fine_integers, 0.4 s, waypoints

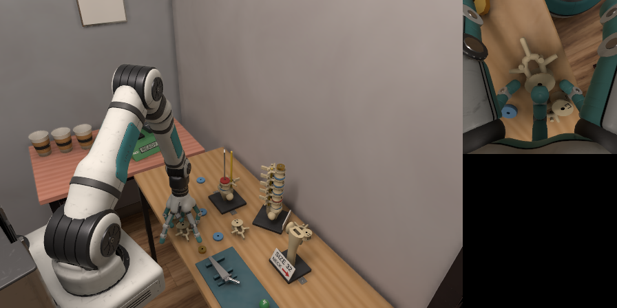R 445 209 25, -10 -10 -99, 12 99 -11, 102, tips 0 -113 134, 103 -33 136, 25 35 147, 12 -17 94, -41 -13 147. Base. Camera -75 -541 963, 60 57 -56, 70 -72 1
44517,20866,2495,-1849,-30389,1571,10153,0,-11289,13389,10308,-3312,13574,2544,3458,14686,1205,-1654,9350,-4076,-1334,14684,0,0,0

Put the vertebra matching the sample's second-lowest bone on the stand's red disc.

44499,20936,2498,-1848,-30390,1571,9650,0,-11285,13393,10239,-3344,13629,2044,2858,14886,1206,-1663,9319,-3181,-1000,14934,-3,5,0
